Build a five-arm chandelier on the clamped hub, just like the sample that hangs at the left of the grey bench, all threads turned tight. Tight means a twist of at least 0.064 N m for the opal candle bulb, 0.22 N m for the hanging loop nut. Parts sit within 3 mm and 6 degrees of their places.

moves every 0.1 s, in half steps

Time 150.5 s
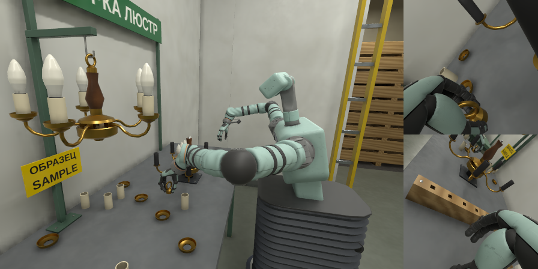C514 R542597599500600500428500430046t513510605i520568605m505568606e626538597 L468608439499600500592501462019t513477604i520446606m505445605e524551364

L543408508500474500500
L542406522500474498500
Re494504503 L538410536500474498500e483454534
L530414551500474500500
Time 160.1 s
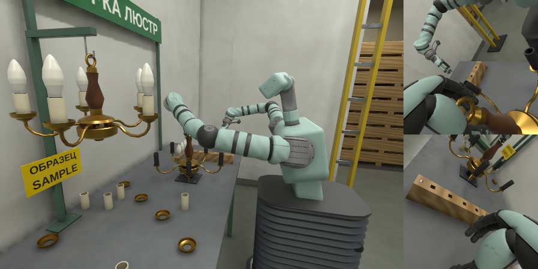C514 R542597600500600500428500430046t513510605i520568605m505568606e626538597 L485567501500600500437500422031t513482604i520438605m505438605e508550431

L504496498500430500500
L503496494500410502500
L501498494502404502500
L502496498502404500500
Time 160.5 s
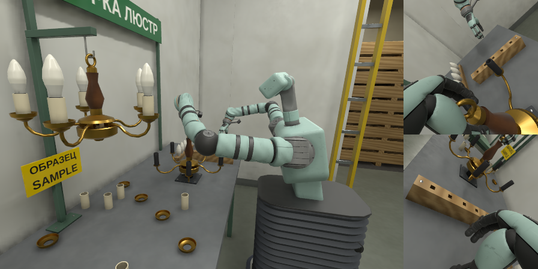C514 R542597599500600500428500430046t513510605i520568605m505568606e626538597 L485567501500600499499499400032t513483604i520438605m505438605e506551416

L502496500502404500500e502476464
L502496498502406500500
L502496498502406500500
L504496498502406500500
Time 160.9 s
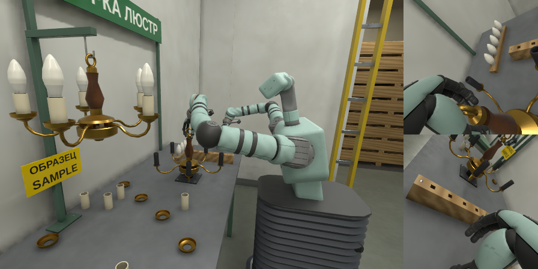C514 R542597600500600500428500430046t513510605i520568605m505568606e626538597 L485567501500600499566499424032t513483604i520438605m505438605e507543411

L504496498502406502500
L502496498500406500500
L502496498500404500500
L502496498500404500500
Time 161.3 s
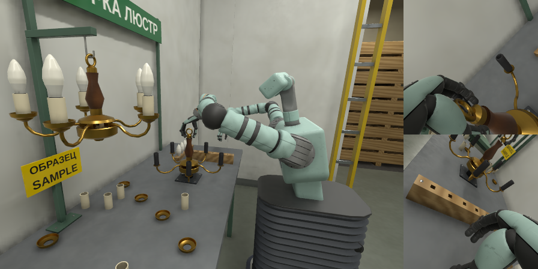C514 R542597600500600500428500430046t513510605i520568605m505568606e626538597 L485567501501600500599499487032t513483604i520438605m505438605e512528420

L502496498498406500500t500499500i500502500m500501500
L502496498498404500500t500495500i500506500m500504500
L504496498500406502500
L504494498500438502500i499506500m500504500
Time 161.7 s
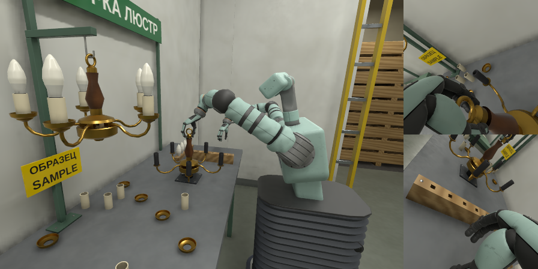C514 R542597600500600500428500430046t513510605i520568605m505568606e626538597 L485567501500600500585500552024t513479604i520443606m505442605e522517438

Lt500496500i499504500m500504500
L502498496500528498500t500501500i500503500m500504500
L502498496500570498500t500495499i500504499m500501500e455536436
L504498496500590500500t501487496i499508497m500504498
